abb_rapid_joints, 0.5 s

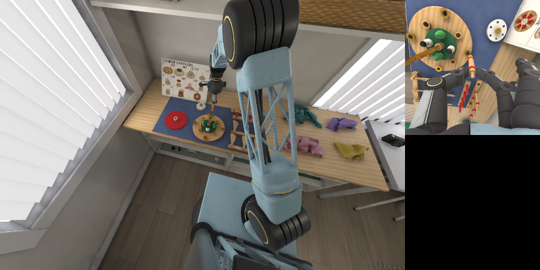R joints -38 38 -14 96 12 43 3, 700 329 207, 7 2 -100, 96 26 7, 10, tips 0 -18 175, 30 100 174, 0 15 177, -30 104 173. Torso joints 523. Base. Camera 5 222 898, 49 13 -86, 26 -96 0
MoveAbsJ [-37.9,38.4,-14.5,96.3,11.9,43.0,3.4], vmax, fine, tool0;
g_MoveTo 9.9;
Set_thumb [0.0,-18.1,174.9];
Set_index [30.3,100.1,174.0];
Set_middle [0.0,15.1,177.0];
Set_ring [-30.3,103.9,172.9];
Set_torso [523.1];
Set_base [0.0,0.0,0.0];

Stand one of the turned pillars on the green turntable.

MoveAbsJ [-44.2,37.6,-13.9,100.3,11.4,40.1,9.9], vmax, fine, tool0;
g_MoveTo 0.0;
Set_thumb [0.0,-6.3,170.5];
Set_index [30.3,94.8,176.2];
Set_middle [0.0,-4.2,168.9];
Set_ring [-30.3,107.6,170.5];
Set_base [-0.1,0.0,0.0];
